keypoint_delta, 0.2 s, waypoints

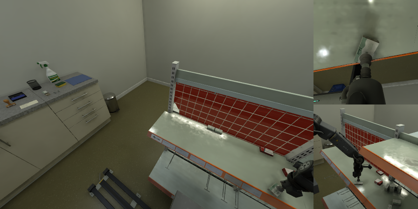R 599 646 138, 0 100 0, 85 0 -53, 0. Base. Camera 679, 0 63 77, 100 0 0

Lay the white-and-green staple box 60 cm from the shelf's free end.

R500516500500500500500500500 B500500500
